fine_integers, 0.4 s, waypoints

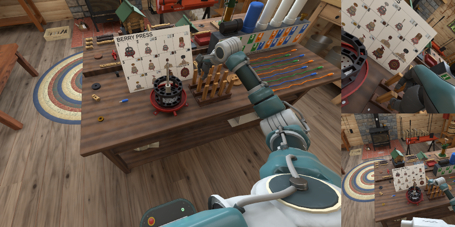R 633 -346 150, 0 0 -100, 100 5 0, 12, tips 15 28 125, 15 65 126, 6 44 74, -10 40 66, -21 39 60. Base. Camera 123 -26 631, 55 -17 -82, -29 -96 0
63254,-34579,14967,21640,22749,-16,1191,1507,2770,12453,1511,6538,12553,619,4384,7427,-1003,4018,6608,-2149,3939,5988,0,0,0

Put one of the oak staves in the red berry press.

63231,-34583,13339,21760,22672,-21,0,1512,3692,12455,1629,5579,12563,635,4381,7398,-1006,4020,6609,-2125,3939,6000,2,14,0
